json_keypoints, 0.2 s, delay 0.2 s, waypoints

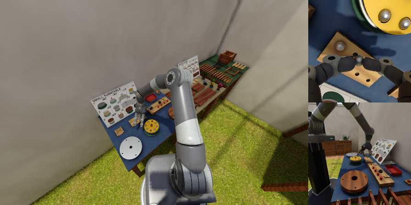R 571 220 867, -12 4 -99, -94 31 12, 11, tips 0 -19 158, 30 106 171, 0 15 160, -30 107 170. Base. Camera 18 151 1703, 66 -6 -75, -9 -100 0
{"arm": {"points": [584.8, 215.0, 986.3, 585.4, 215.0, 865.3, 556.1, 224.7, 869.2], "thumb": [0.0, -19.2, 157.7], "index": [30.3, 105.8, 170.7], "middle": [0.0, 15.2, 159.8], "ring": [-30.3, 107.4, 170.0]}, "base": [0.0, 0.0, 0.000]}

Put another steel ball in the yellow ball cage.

{"arm": {"points": [572.2, 181.2, 1007.6, 563.8, 185.1, 887.5, 546.0, 193.7, 890.7], "thumb": [0.0, -14.8, 155.3], "index": [30.3, 97.8, 175.7], "middle": [0.0, 5.8, 154.3], "ring": [-30.3, 99.4, 175.0]}, "base": [0.2, 0.0, 0.001]}
